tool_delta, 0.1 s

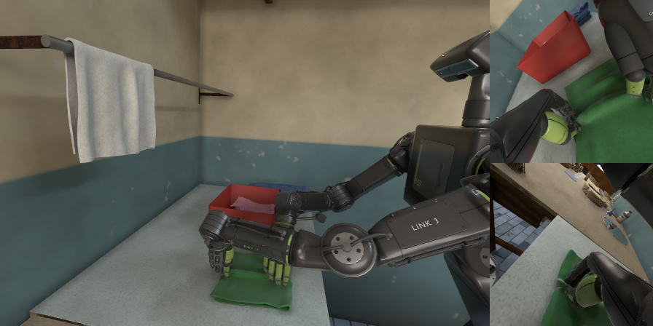R 128 466 609, 0 100 -1, -29 -1 -96, 2, tips 13 36 124, 21 53 126, 4 53 125, -13 49 122, -28 49 109. L -37 468 646, 1 100 1, -5 1 -100, 3, tips 19 -35 124, 21 -53 125, 7 -51 126, -12 -47 122, -27 -49 109. Base. Camera 487, 1 21 98, 100 -4 0

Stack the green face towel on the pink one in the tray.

R500498504501500500498t506534483i499479490m500491496r500499500l500500500 L501502505499501500497t502464483i498518492m498514493r500500500l499500500 B500500500
